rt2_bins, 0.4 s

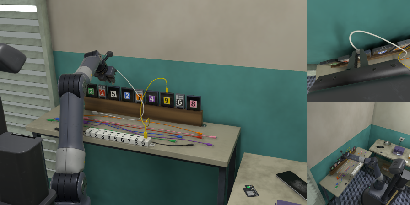R 710 131 1039, 71 -2 -70, -2 -100 1, 10. Base. Camera -868 -686 1639, 87 32 -38, 34 -94 -2

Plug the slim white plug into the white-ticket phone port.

0 128 128 128 128 128 128 255 128 128 128
